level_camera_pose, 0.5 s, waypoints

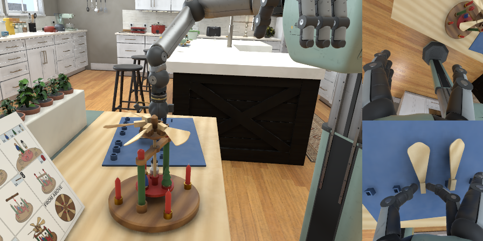R -75 449 1076, 0 100 6, -6 -6 100, 16, tips 0 -19 144, 23 101 131, 0 14 145, -23 99 132. L 153 14 437, 0 100 0, -27 0 96, 126, tips 0 76 145, 23 -74 147, 0 -74 147, -23 -74 147. Base. Camera 493, 1 34 94, 100 -3 0
R481612519500600506494494600016t500500500i500500500m500500500r500500500 L538504359500600500473500596126t500500500i500500500m500500500r500500500 B500500500

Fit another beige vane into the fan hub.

R481612519500600506494494600020t500500501i500501499m500505502r500504496
